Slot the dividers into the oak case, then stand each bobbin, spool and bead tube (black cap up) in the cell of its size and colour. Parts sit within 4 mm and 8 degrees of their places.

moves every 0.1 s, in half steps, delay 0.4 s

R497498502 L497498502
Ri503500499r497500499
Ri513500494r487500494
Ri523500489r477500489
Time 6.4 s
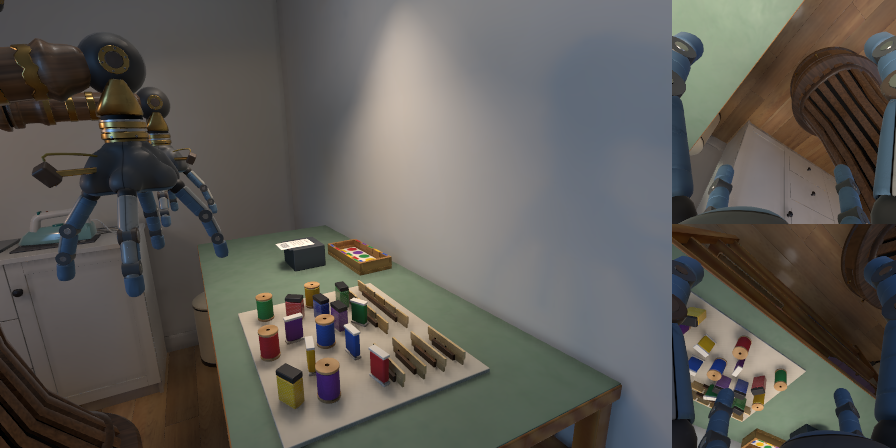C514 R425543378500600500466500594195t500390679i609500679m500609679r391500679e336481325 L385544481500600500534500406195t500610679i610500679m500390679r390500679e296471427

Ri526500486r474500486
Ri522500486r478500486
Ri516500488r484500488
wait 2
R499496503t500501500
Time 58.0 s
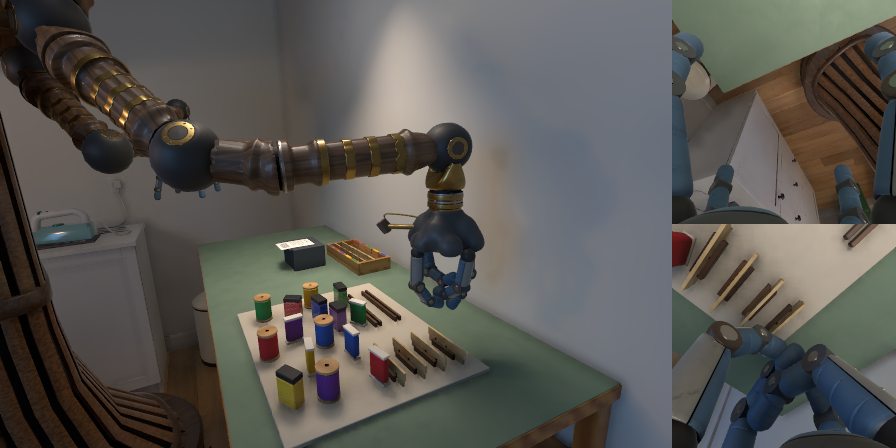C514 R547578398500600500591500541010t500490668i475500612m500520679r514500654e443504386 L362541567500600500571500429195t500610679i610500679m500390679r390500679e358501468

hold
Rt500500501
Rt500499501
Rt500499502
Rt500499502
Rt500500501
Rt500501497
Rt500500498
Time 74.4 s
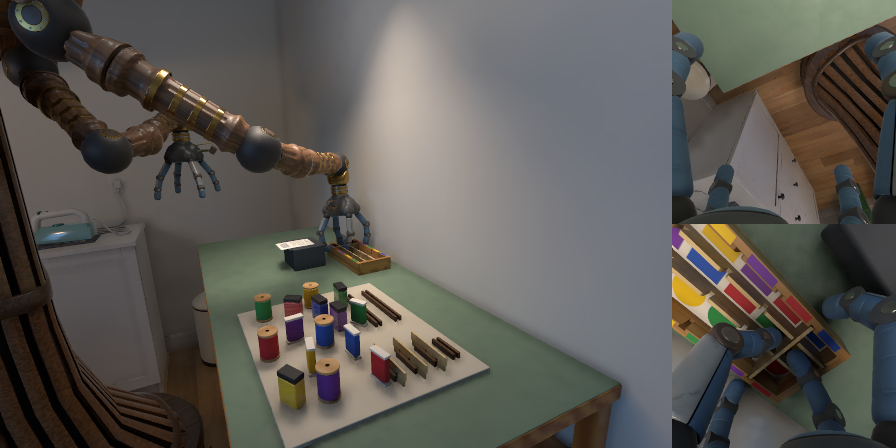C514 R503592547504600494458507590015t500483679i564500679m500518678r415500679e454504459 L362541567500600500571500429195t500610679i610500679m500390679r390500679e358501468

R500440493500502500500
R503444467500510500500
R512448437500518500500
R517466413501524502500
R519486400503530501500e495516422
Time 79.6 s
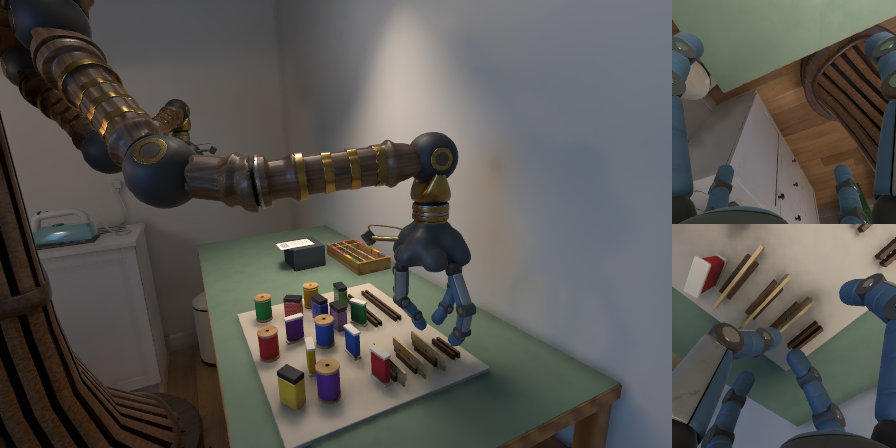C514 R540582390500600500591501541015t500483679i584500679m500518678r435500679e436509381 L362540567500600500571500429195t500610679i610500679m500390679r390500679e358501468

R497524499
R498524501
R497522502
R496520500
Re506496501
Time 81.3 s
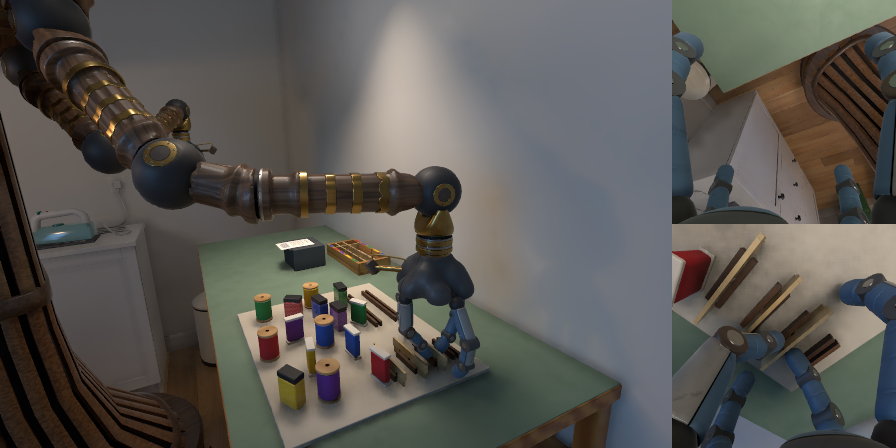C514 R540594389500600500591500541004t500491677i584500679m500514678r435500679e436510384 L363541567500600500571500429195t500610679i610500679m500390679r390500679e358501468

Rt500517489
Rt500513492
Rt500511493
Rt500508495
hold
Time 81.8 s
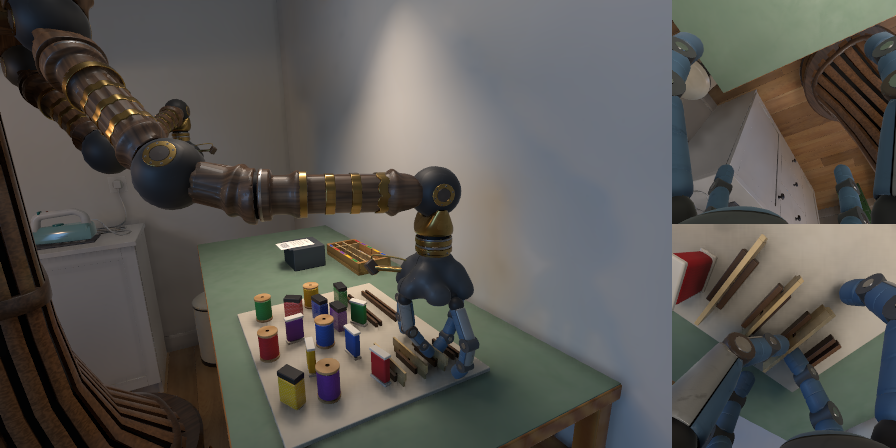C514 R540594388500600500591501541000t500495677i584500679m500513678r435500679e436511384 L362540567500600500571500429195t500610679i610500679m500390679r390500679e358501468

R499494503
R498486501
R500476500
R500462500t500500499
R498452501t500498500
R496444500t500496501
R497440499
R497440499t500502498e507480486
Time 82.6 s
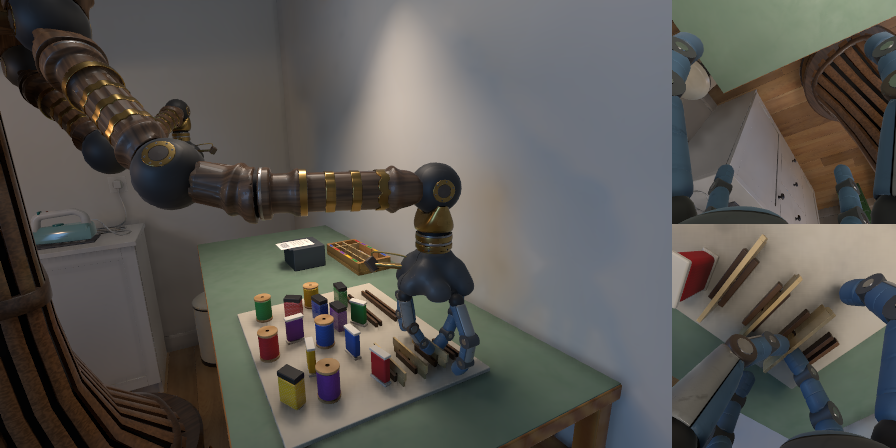C514 R540592389500600499591500541000t500494678i584500679m500513678r435500679e436510383 L363541567500600500571500429195t500610679i610500679m500390679r390500679e358501468

R496440505500502500500t500507496e507480486
R491442530500508500500
R485448557500516500500
R480464584500524500500t500515491
R477482601501530502500t500518488
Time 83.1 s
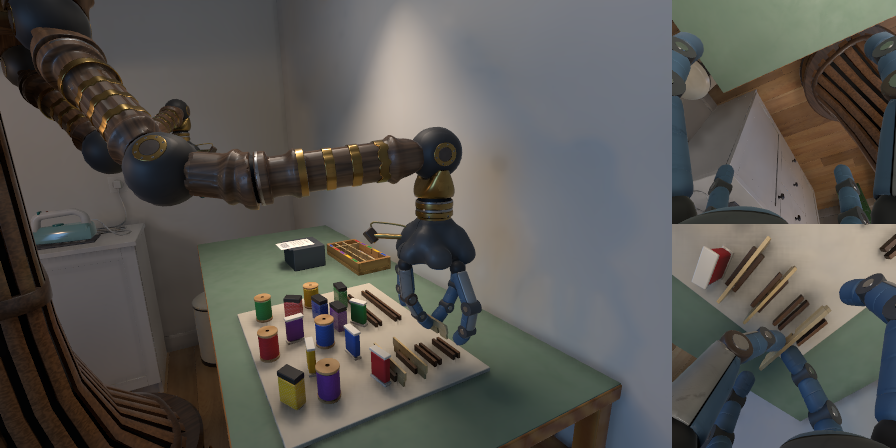C514 R540576389500600499591500540000t500489679i584500679m500509676r435500679e435507379 L362541567500600500571500429195t500610679i610500679m500390679r390500679e358501468

R476494606501532502500t500518487
R475500604501532502500t500518487e505524544
R475500604500532500500e507520543
R475498604500530500500t500510492
R475498604501530502500
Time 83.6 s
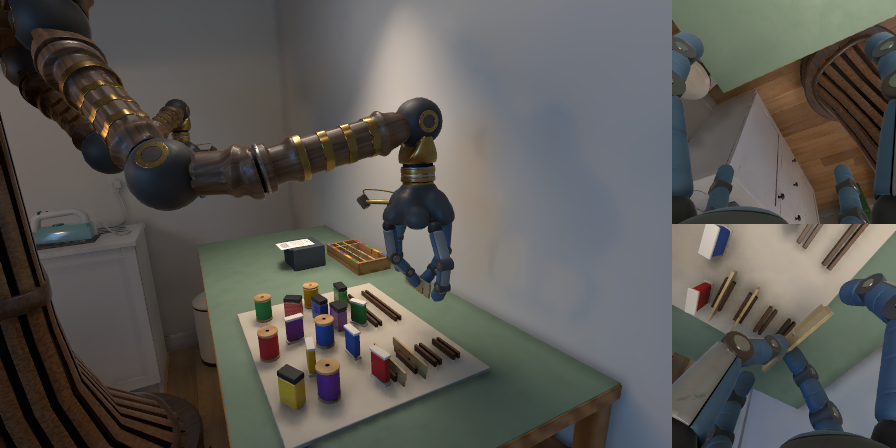C514 R536567409500600499598500520000t500497675i584500679m500515679r435500679e435513386 L362541567500600500571500429195t500610679i610500679m500390679r390500679e358501468

R476498603500532500500
R475498604502532499500
R475498604502530499500e510512553
R475498604501530502500e514506551
R475496604500532500500e514506555
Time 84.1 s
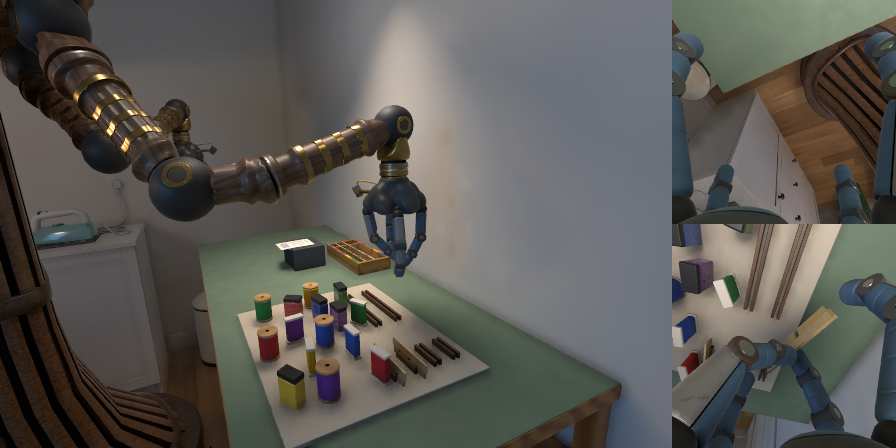C514 R529567438500600499599500490000t500505669i584500679m500519681r435500679e436520400 L362541567500600500571500429195t500610679i610500679m500390679r390500679e358501468

R475498604500532500500
R475498604502530499500
R475498604502530499500
R475496602500532500500
R473498603500532500500e515492560
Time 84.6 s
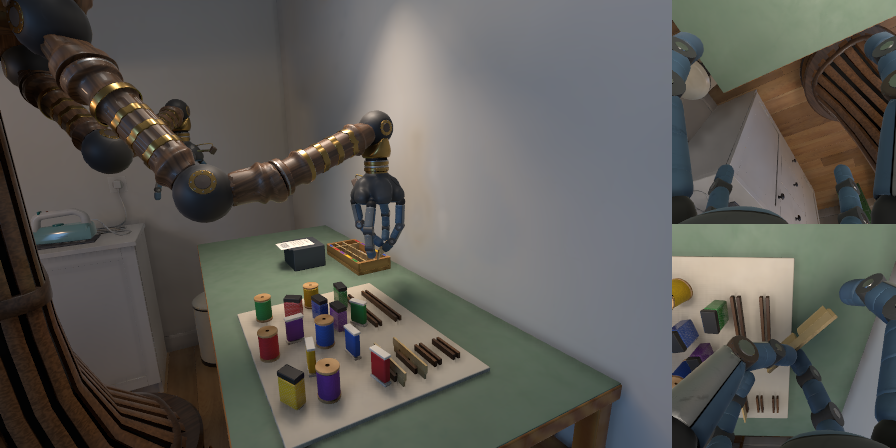C514 R524567464500600499593500463000t500505669i584500679m500519681r435500679e437523412 L363541567500600500571500429195t500610679i610500679m500390679r390500679e358501468

R475498604502530499500
R476496603502530499500
R476496603502530499500
R475498604502532499500
R475500604502532499500e510484567
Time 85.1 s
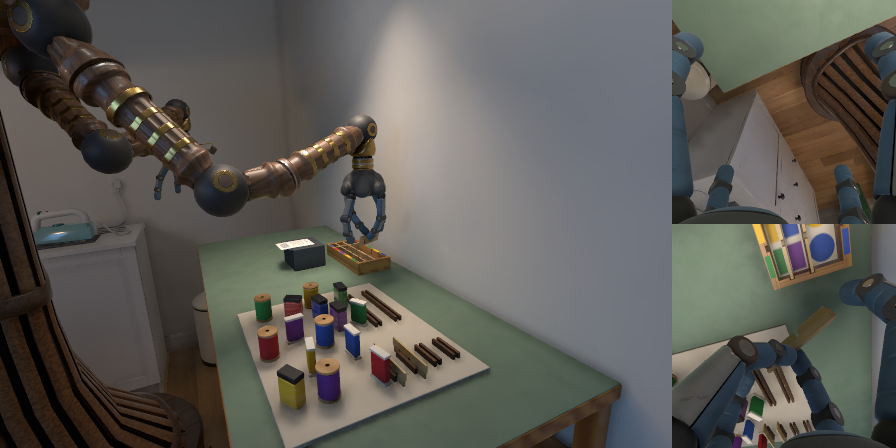C514 R517567493499600499577500437000t500505669i584500679m500519681r435500679e440523429 L362540567500600500571500429195t500610679i610500679m500390679r390500679e358501468

R475512602502530499500e509482566
R478526591502526499500e502486563
R482546561502518499500e494496547
R491560530502510499500e489504524
R495556508e491506508
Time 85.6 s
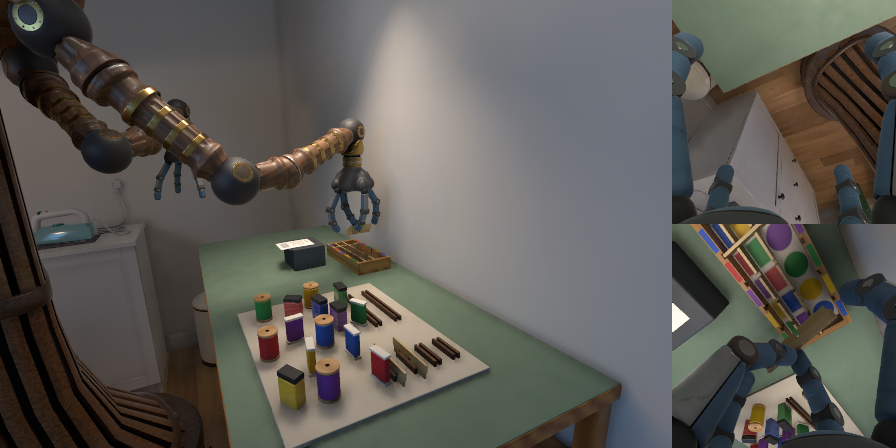C514 R511567522499600499555500416000t500505669i584500679m500519681r435500679e442520448 L362541567500600500571500429195t500610679i610500679m500390679r390500679e358501468

R497542499
R498522497
hold
hold
hold
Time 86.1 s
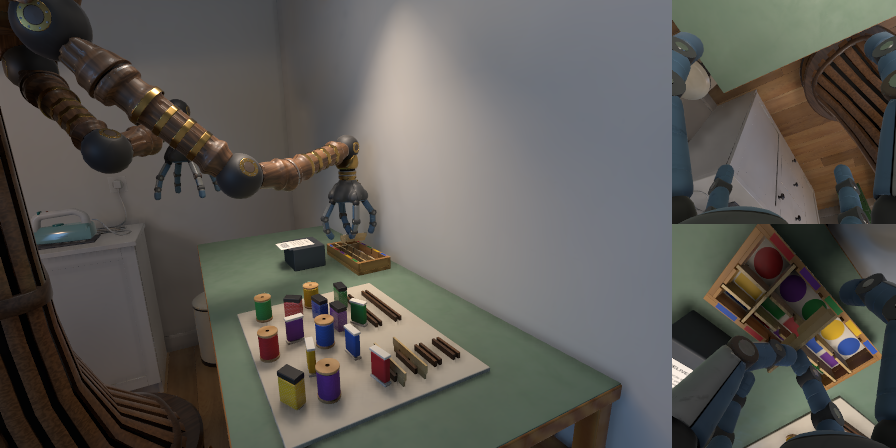C514 R507580537498600499542500409000t500505669i584500679m500519681r435500679e441519458 L363541567500600500571500429195t500610679i610500679m500390679r390500679e358501467

R497498502496500498500
R496498505492500495500
R493498507490500495500
R493498507488500493500
R494498509488500493500
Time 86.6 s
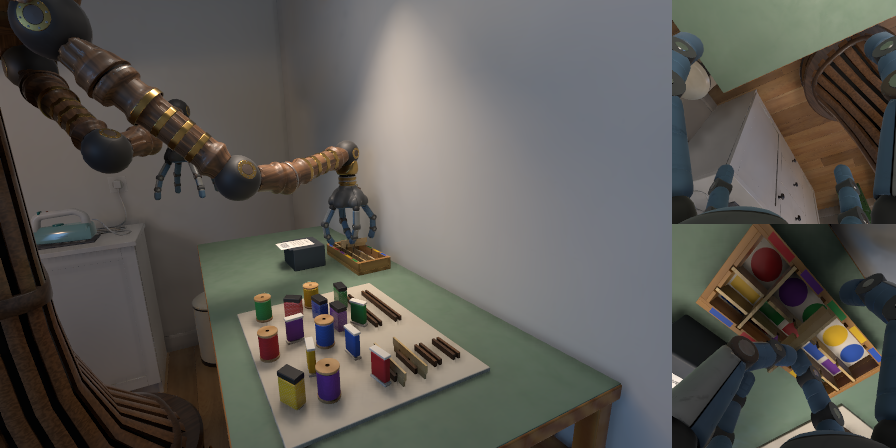C514 R507583536499600500542500409000t500505669i584500679m500519681r435500679e440520458 L362541567500600500571500429195t500610679i610500679m500390679r390500679e358501468

R494498509488500496500
R493498507491500497500
R496498505492500495500
R497498502
R496496500497498499500
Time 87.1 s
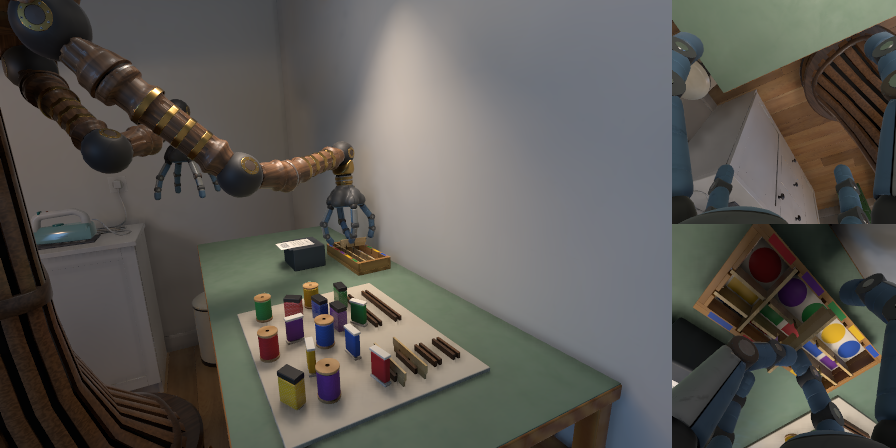C514 R507583538504600491542490410000t500505669i584500679m500519681r435500679e440518462 L362541567500600500571500429195t500610679i610500679m500390679r390500679e358501467

hold
hold
R497508499502500499500
R497518499503500501500
R497520499
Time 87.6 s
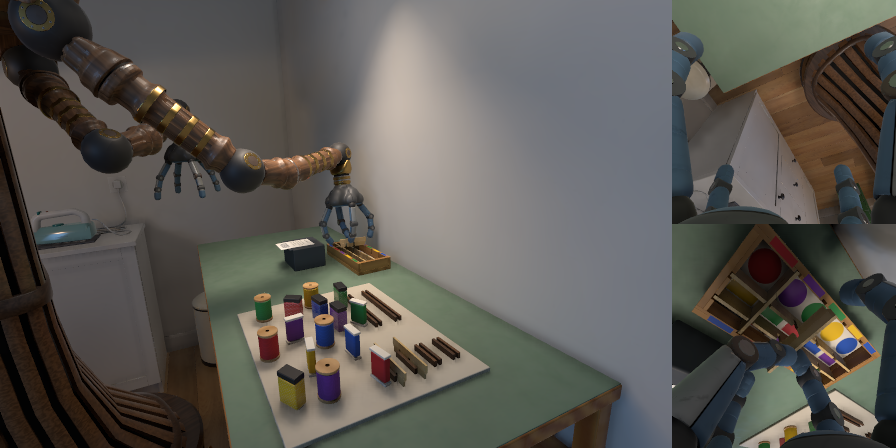C514 R506583539506599485542483411000t500505669i584500679m500519681r435500679e441517465 L363541567500600500571500429195t500610679i610500679m500390679r390500679e358501467

R498516501
R497514499
R497512499
R498506501
R501502502
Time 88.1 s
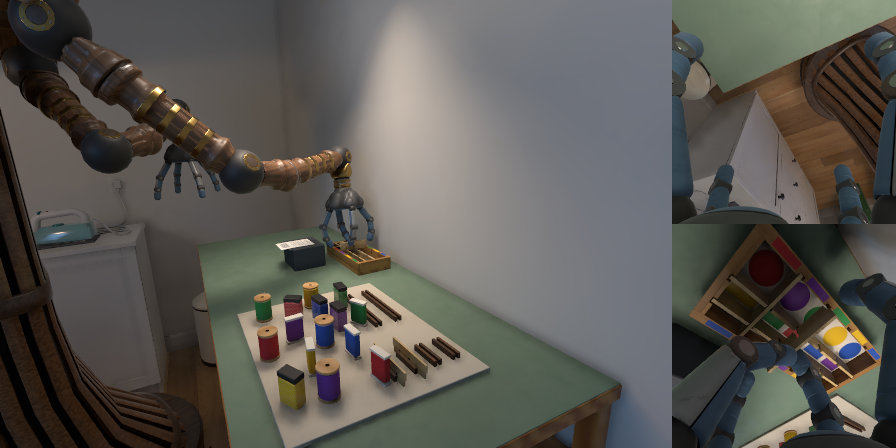C514 R506587539505599485542484411000t500505669i584500679m500519681r435500679e440517465 L362540567500600500571500429195t500610679i610500679m500390679r390500679e358501467

R500504500500502500500
R497508499499502503500
R496508500
R494506499502500499500
R494502499501500497500
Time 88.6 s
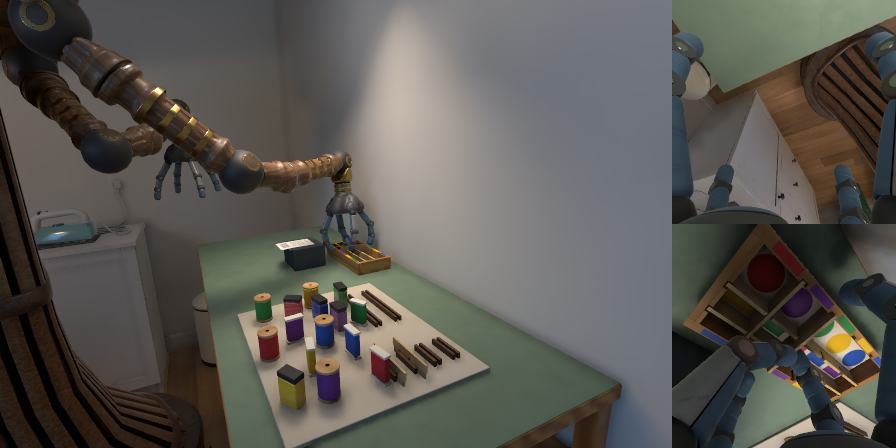C514 R507590539505599485542484410000t500505669i584500679m499519681r435500679e440517466 L362540567500600500571500429195t500610679i610500679m500390679r390500679e358501467

hold
hold
hold
Rt500482511m500504500
Rt500482512
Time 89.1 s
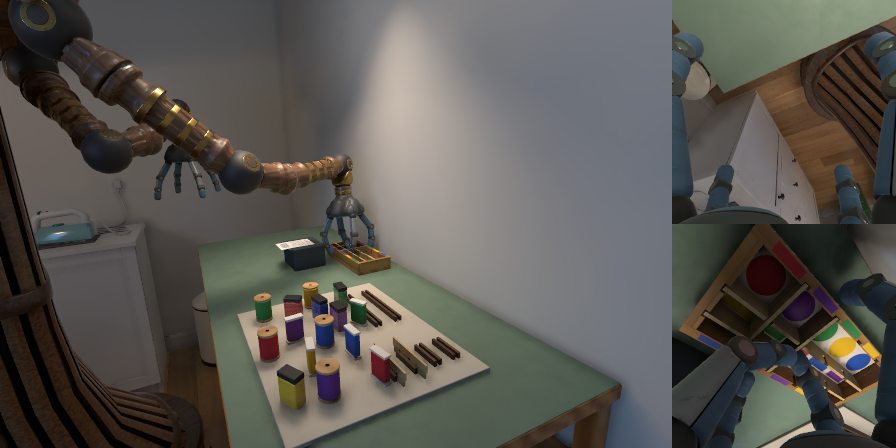C514 R506592539505599485541485410000t500505669i584500679m499519681r435500679e439518466 L363540567500600500571500429195t500610679i610500679m500390679r390500679e358501467

Rt500481512
Rt500485507m500505500
Rt500496500m500505500
Rt500495501
Rt500494501m500501499
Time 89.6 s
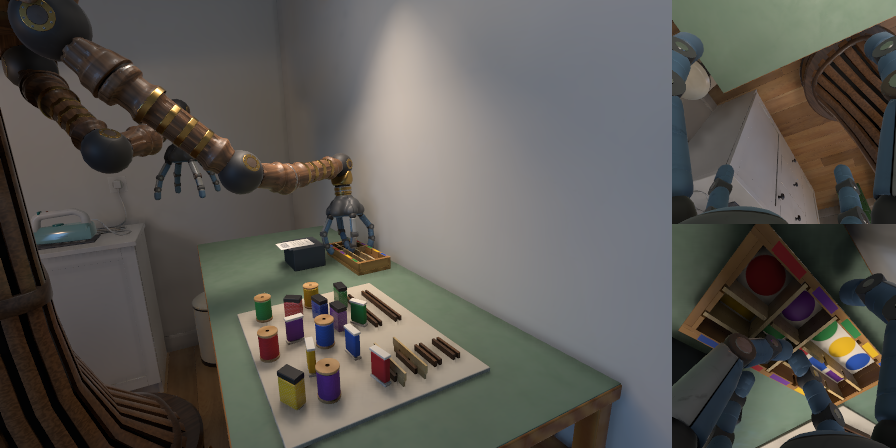C514 R506592539505599485541485410008t500494677i584500679m499521681r435500679e439518466 L363541567500600500571500429195t500610679i610500679m500390679r390500679e358501467

Rt500498499
Rt500501499
Rt500504499
Rt500504500
Rm500501500
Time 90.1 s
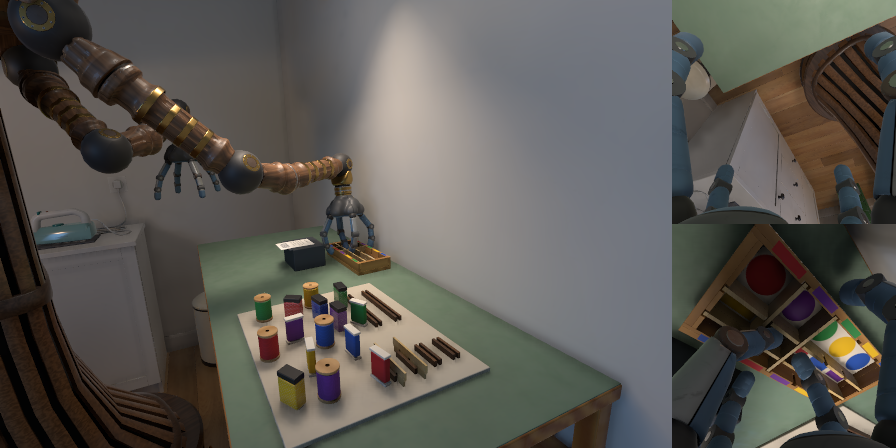C514 R506592539505599485541485410023t500484681i584500679m499527681r435500679e439518466 L363541567500600500571500429195t500610679i610500679m500390679r390500679e358501467

R497496499m500501499
R497482499t500501499
R497466499
R497452499e514488496
R497444499
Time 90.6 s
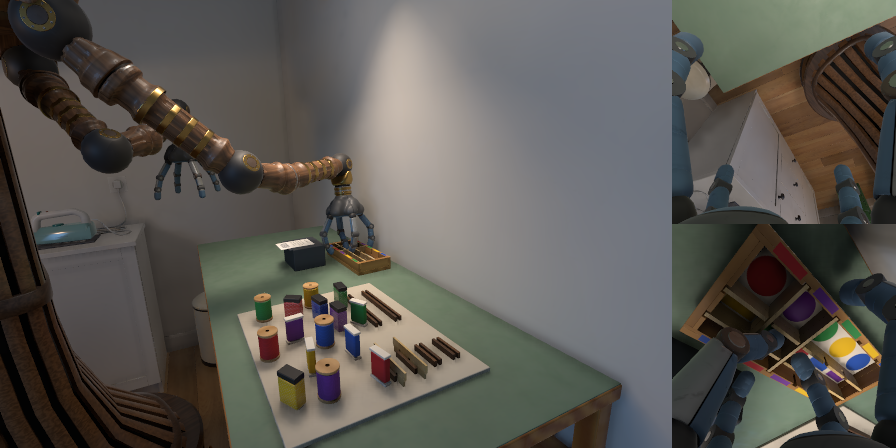C514 R506592539505599485541485410019t500487680i584500679m499526680r435500679e439518466 L362541567500600500571500429195t500610679i610500679m500390679r390500679e358501467

R499440498
R497442495
R500444474499494503500
R504448447499484503500
R510464420500476504500e508510438
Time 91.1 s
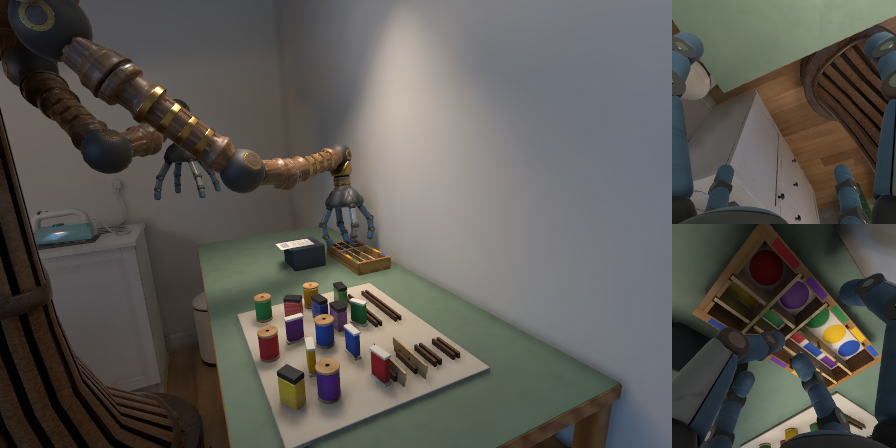C514 R506583539505599486541485410019t500488679i584500679m499527679r435500679e441517465 L362541567500600500571500429195t500610679i610500679m500390679r390500679e358501467

R511482403502472506500e503516424
R513492394502470506500
R511498395499470506500
R512500397499470506500
R512498397500470504500e491510430
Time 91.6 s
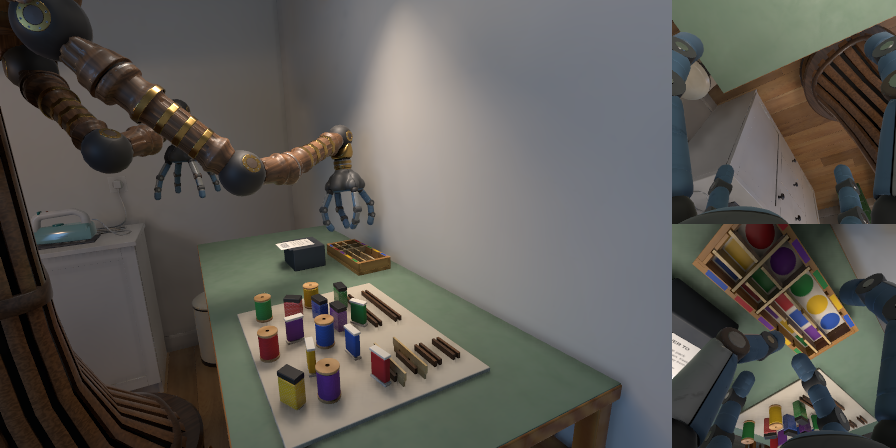C514 R508569529505599487551486415019t500488679i584500679m499527679r435500679e443518455 L362541567500600500571500429195t500610679i610500679m500390679r390500679e358501467

R512498397500470504500e491506430
R512498397500470504500e490504433
R512498397500470504500
R511498395500470504500
R512498397500470504500
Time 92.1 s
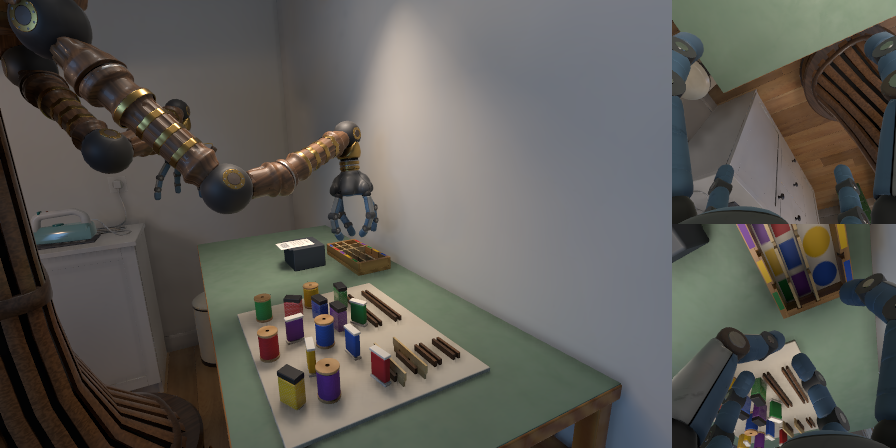C514 R512569500504599490574490434019t500488679i584500679m499527679r435500679e439524434 L362541567500600500571500429195t500610679i610500679m500390679r390500679e358501468

R512498397500470504500
R512496397500470504500e492490439
R512496397500470504500e490488437
R512498397502470503500e490488440
R510498398502470503500e488486444
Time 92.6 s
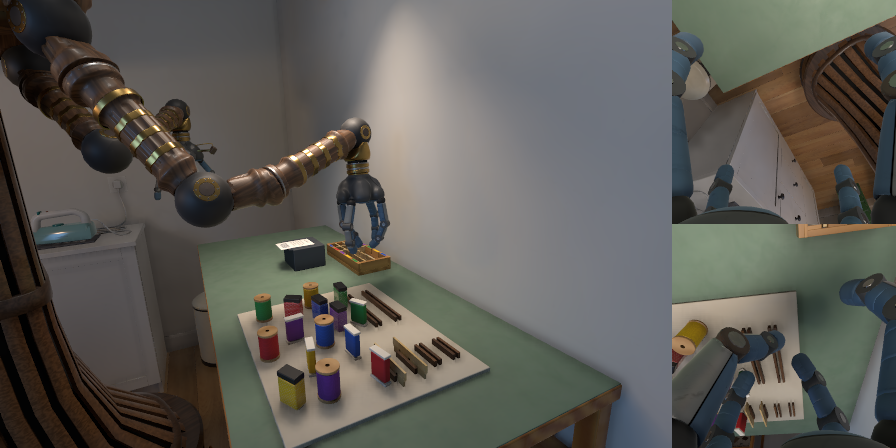C514 R516569471503600492591494458019t500488679i584500679m499527679r435500679e434526415 L362540567500600500571500429195t500610679i610500679m500390679r390500679e358501468

R510496398501470502500e489484445
R512496397501470502500e491480446
R512498397501470502500
R512496397501468502500
R512496397501468502500
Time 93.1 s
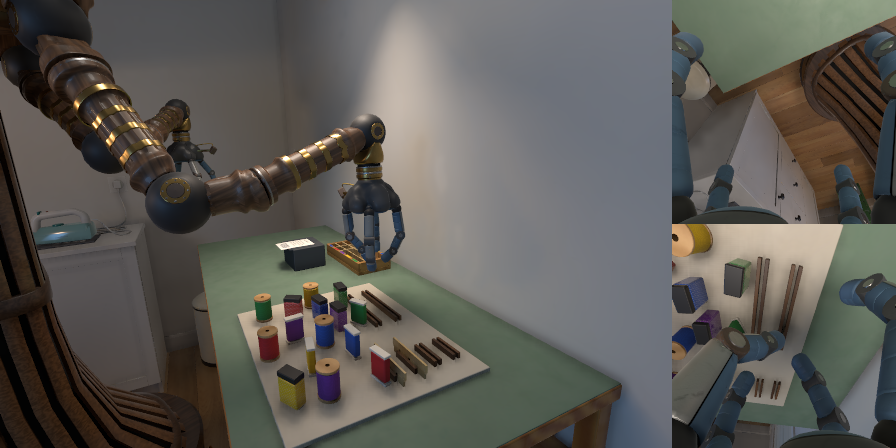C514 R520569443502600495599498487019t500488679i584500679m499527679r435500679e430524398 L363540567500600500571500429195t500610679i610500679m500390679r390500679e358501468

R510498398504470502500
R512500400503470501500e497468452
R511508403501472502500
R509526418500476500500
R505542442502482499500
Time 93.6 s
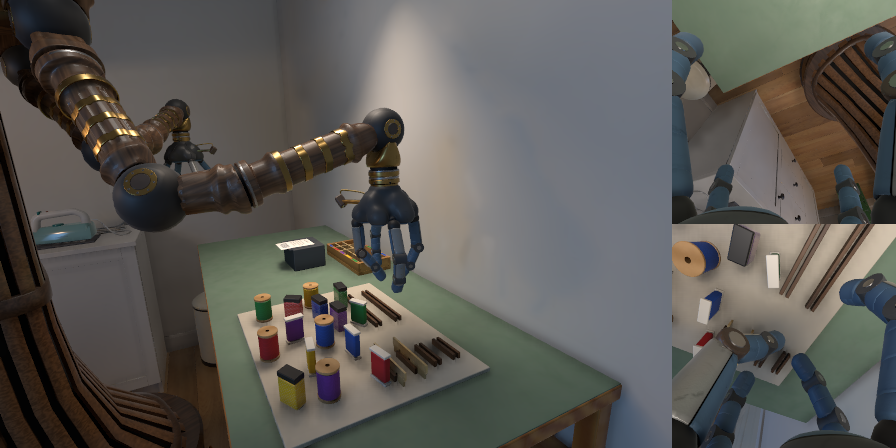C514 R525569411501600498598500520019t500488679i584500679m499527679r435500679e426518381 L362541567500600500571500429195t500610679i610500679m500390679r390500679e358501468

R500544471
R497536492
R497518502
hold
hold
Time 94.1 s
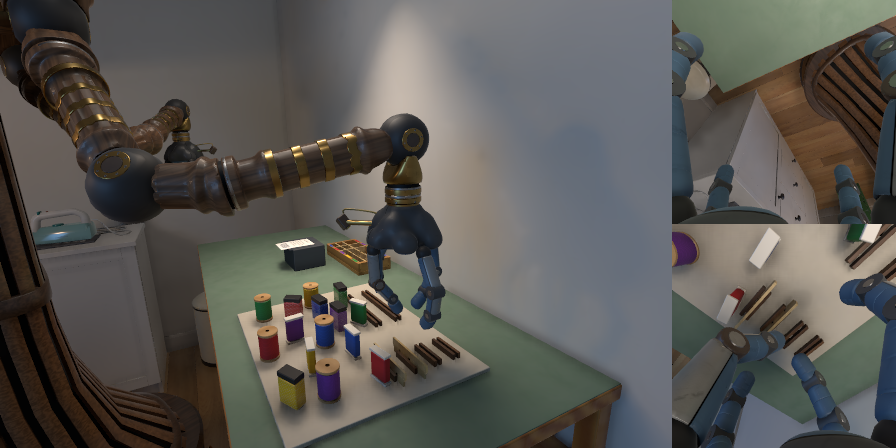C514 R528575391500600500591500540019t500488679i584500679m499527679r435500679e425513375 L362540567500600500571500429195t500610679i610500679m500390679r390500679e358501468

hold
Rt500495500m501493500r484500500
hold
Rm500493500r484500500
Rm500495499r491500500
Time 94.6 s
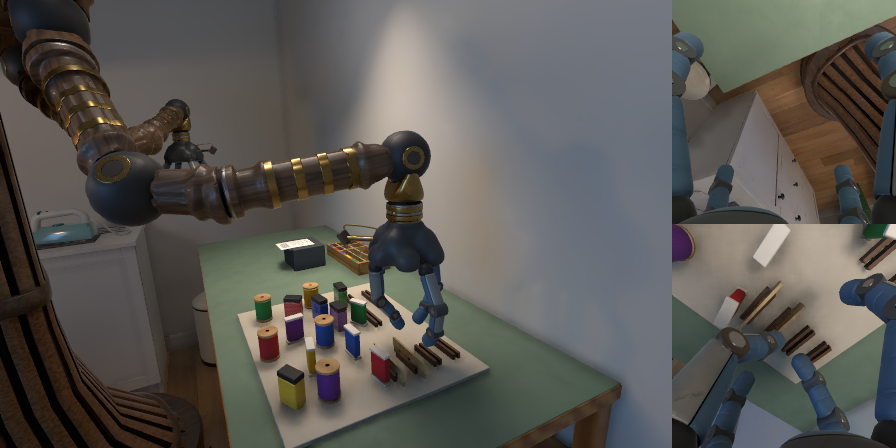C514 R528580390500600500591500541019t500488679i584500679m499527679r435500679e424515376 L362541567500600500571500429195t500610679i610500679m500390679r390500679e358501468

hold
Rm500498500
hold
hold
hold
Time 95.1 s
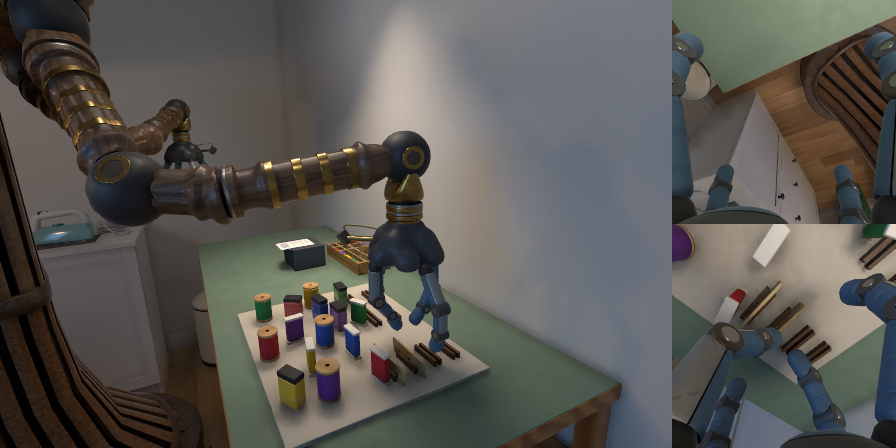C514 R528580390500600500591500541016t500483679i584500679m500519679r417500679e424515376 L363541567500600500571500429195t500610679i610500679m500390679r390500679e358501468

R497510499
R497524499
R497534502
R497536502
R496536500e503502505
R496530500
R497524499
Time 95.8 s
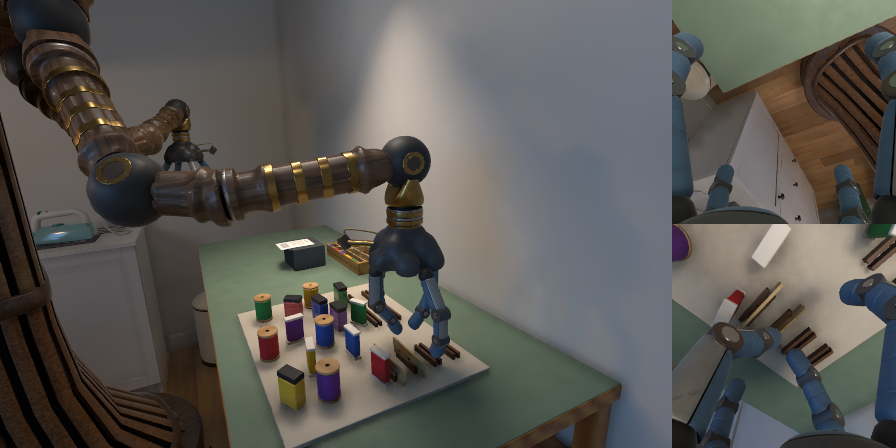C514 R528584390500600500591500541015t500483679i584500679m500518679r416500679e424516377 L362541567500600500571500429195t500610679i610500679m500390679r390500679e358501468

R498520501
R497510499
hold
hold
hold
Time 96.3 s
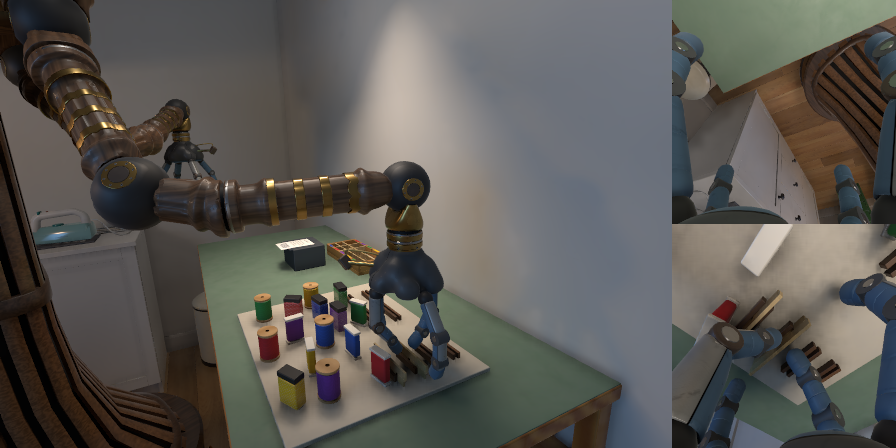C514 R528593390500600500591500541015t500483679i584500679m500518679r416500679e424517378 L362540567500600500571500429195t500610679i610500679m500390679r390500679e358501468

hold
Rt500505499m500497500
hold
hold
Rt500505499m500497500
Rt500505499m500497499
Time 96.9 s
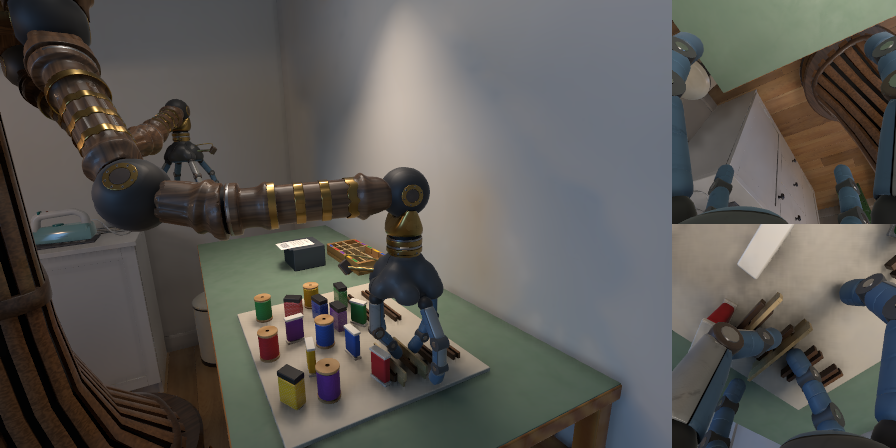C514 R528594390500600500591500541015t500483679i584500679m500518679r416500679e424517379 L362540567500600500571500429195t500610679i610500679m500390679r390500679e358501468

Rm500496499
Rt500504499m500496498
Rt500505499m500496499
Rm500495498
Rt500505499
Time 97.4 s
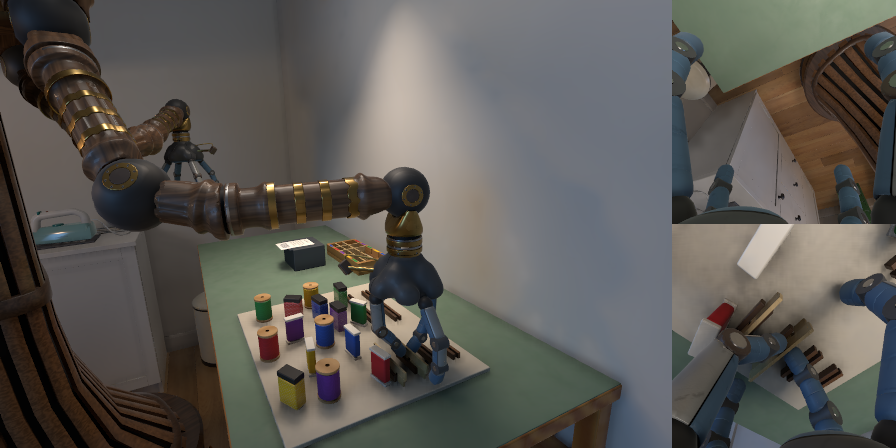C514 R528594390500600500591500541002t500491677i584500679m500513679r416500679e424517379 L362541567500600500571500429195t500610679i610500679m500390679r390500679e358501468

Rt500506497m500494497
Rt500507495
Rt500501499
R498498501t500499500
hold
hold
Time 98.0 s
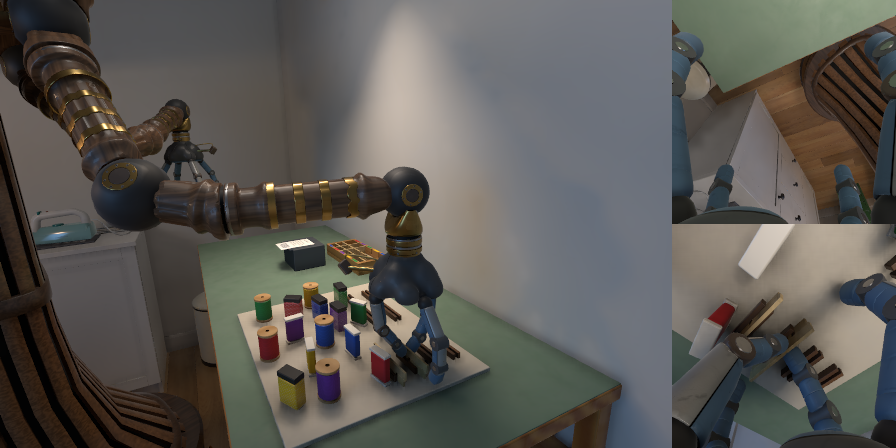C514 R528594390500600500591500541000t500493679i584500679m500512679r416500679e424517379 L362541567500600500571500429195t500610679i610500679m500390679r390500679e358501468

hold
hold
hold
Rt500504498m500494497
Rt500506496
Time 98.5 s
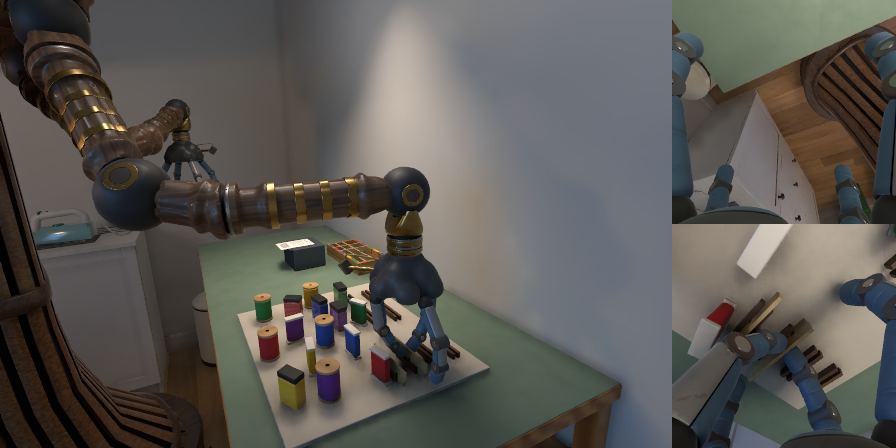C514 R528594390500600500591500541001t500491679i584500679m500511679r416500679e424517379 L362541567500600500571500429195t500610679i610500679m500390679r390500679e358501468

Rt500507496m500494497
Rt500507496
R497488499t500508495
R497478499
R497466499
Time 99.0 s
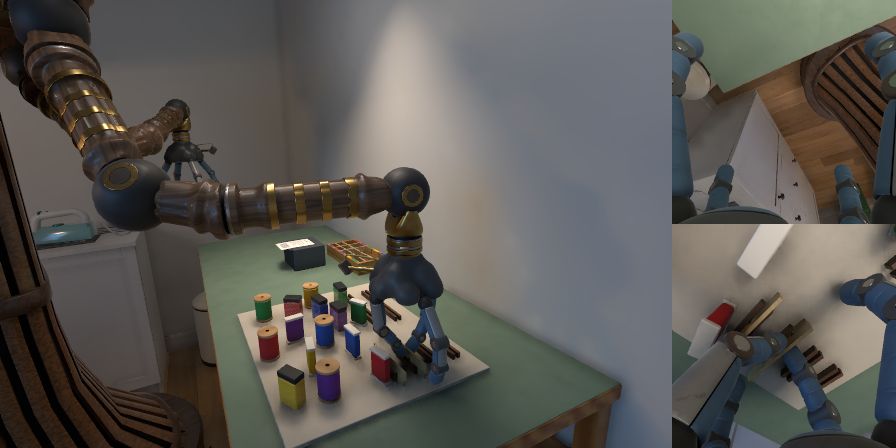C514 R528594390500600500591500541000t500491679i584500679m500511679r416500679e424517379 L363541567500600500571500429195t500610679i610500679m500390679r390500679e358501468

R498456501
R498448501
R497444499
R497440499e509480485
R497440502500498500500
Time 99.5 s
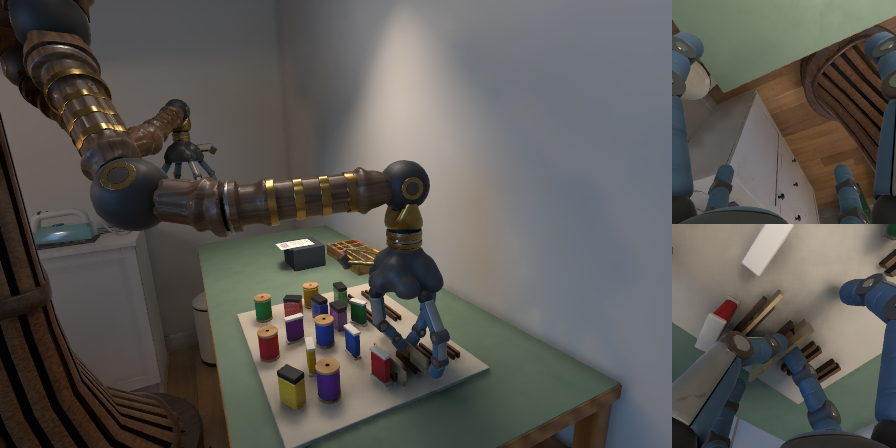C514 R528590390500600500591500541000t500493678i584500679m500511679r416500679e424517378 L363541567500600500571500429195t500610679i610500679m500390679r390500679e358501468

R495442522500492500500
R491444549501484502500
R488460577499474503500
R488478596500468500500
R487492606500466500500e521500522
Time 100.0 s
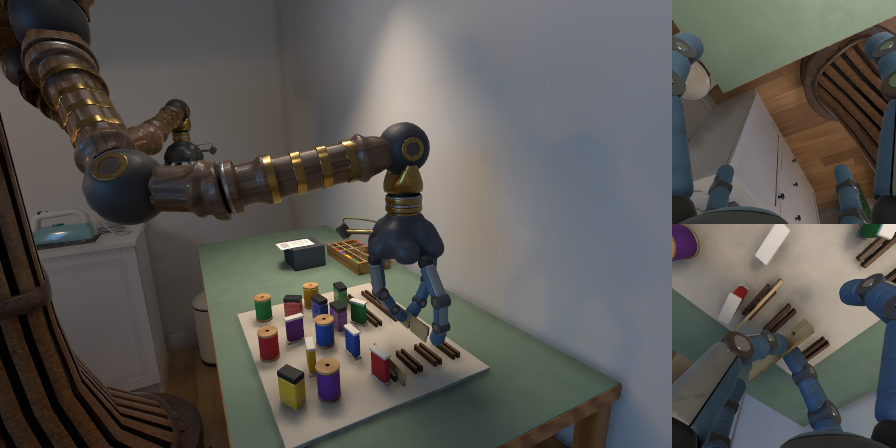C514 R528574390501600500591499542000t500493678i584500679m500512679r416500679e425513374 L362540567500600500571500429195t500610679i610500679m500390679r390500679e358501468

R486496604500464500500e524498523
R485498605501464502500e526500529
R485498605501466502500e528498532
R487496606502466499500e529496534
R487498606502464499500e530496535
